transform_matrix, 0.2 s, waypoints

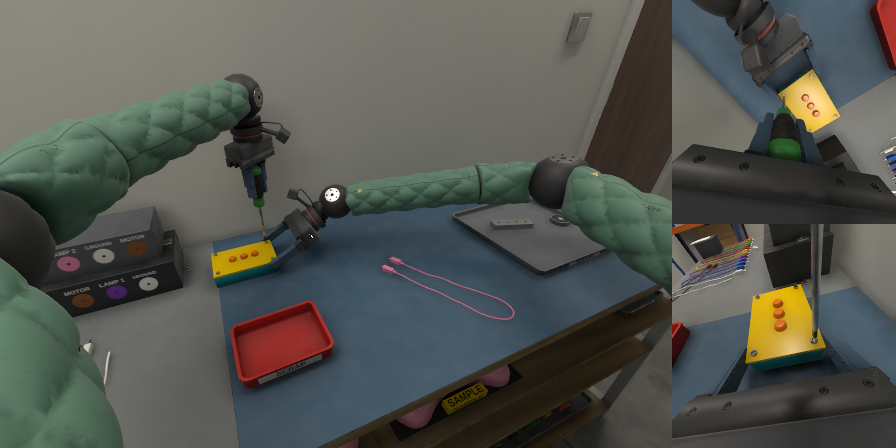R 912 23 32, 14 87 -47, 99 -16 0, 100. L 951 19 186, 0 0 -100, -52 85 0, 29. Base. Camera 267 210 487, 74 -44 -51, -53 -85 -4
right matrix: 0.080 0.987 0.140 0.912 0.464 -0.161 0.871 0.023 0.882 -0.004 -0.471 0.032; gripper: 0.100
left matrix: -0.854 -0.520 0.001 0.951 -0.520 0.854 0.004 0.019 -0.003 0.003 -1.000 0.186; gripper: 0.029
base: 0.000 0.000 0.000

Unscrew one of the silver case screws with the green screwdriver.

right matrix: 0.079 0.987 0.141 0.912 0.462 -0.162 0.872 0.023 0.883 -0.004 -0.469 0.032; gripper: 0.088
left matrix: -0.999 -0.049 0.000 0.950 -0.049 0.999 -0.005 0.019 0.000 -0.005 -1.000 0.183; gripper: 0.011
